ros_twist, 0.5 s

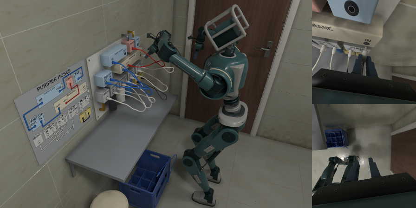R 298 -343 1051, 17 2 -99, 15 -99 1, 28. L 566 -19 1134, 63 -2 -77, -3 -100 0, 13. Base. Camera -89 1378 1763, 32 -77 -56, -92 -39 1

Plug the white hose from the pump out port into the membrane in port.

right_twist: {linear: {x: 0.000, y: 0.000, z: 0.000}, angular: {x: 0.00, y: 0.00, z: 0.00}}
right_gripper: {position: 0.028}
left_twist: {linear: {x: 0.035, y: 0.000, z: 0.000}, angular: {x: 0.00, y: 0.01, z: 0.06}}
left_gripper: {position: 0.000}
cmd_vel: {linear: {x: 0.000, y: 0.000}, angular: {z: 0.000}}
